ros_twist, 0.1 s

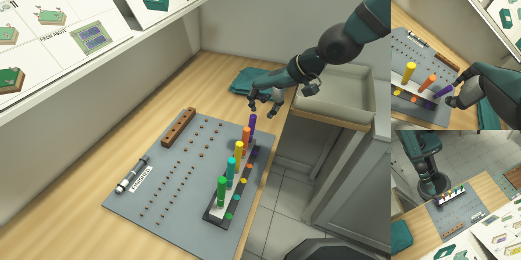R 525 -55 994, 2 0 -100, 99 -15 2, 19, tips 15 23 124, 16 70 125, 7 44 74. Camera 434 451 1383, 38 -62 -68, -87 -49 -4

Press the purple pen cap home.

twist: {linear: {x: -0.020, y: 0.004, z: 0.166}, angular: {x: -0.03, y: -0.04, z: 0.00}}
gripper: {position: 0.042}
thumb: {thumb_x: 0.000, thumb_y: 0.000, thumb_z: 0.000}
index: {index_x: 0.000, index_y: 0.000, index_z: 0.000}
middle: {middle_x: 0.000, middle_y: 0.000, middle_z: 0.000}
